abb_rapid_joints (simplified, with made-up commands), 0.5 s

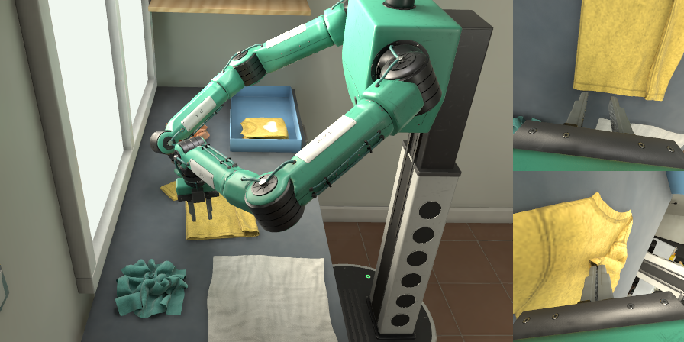R joints 61 10 -92 50 -81 103 -77, 525 -95 816, -72 -7 -70, -60 -46 66, 2. L joints 60 33 -85 92 69 -82 -24, 549 142 858, -10 0 -100, -99 -11 9, 34. Torso joints 756. Base. Camera 460 1300 1782, -4 -83 -55, -100 3 3
T_ROB_R: MoveAbsJ [60.5,10.3,-92.3,49.9,-81.2,103.1,-77.5], v10, fine, tool0;
T_ROB_R: g_MoveTo 1.6;
T_ROB_L: MoveAbsJ [59.8,32.6,-85.0,92.2,68.5,-82.4,-23.8], v10, fine, tool0;
T_ROB_L: g_MoveTo 34.2;
Set_torso [756.3];
Set_base [0.0,0.0,0.0];

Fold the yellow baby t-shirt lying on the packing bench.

T_ROB_R: MoveAbsJ [60.1,6.8,-92.7,42.1,-80.1,106.8,-81.9], v80, fine, tool0;
T_ROB_R: g_MoveTo 2.4;
Set_base [0.1,0.0,0.0];
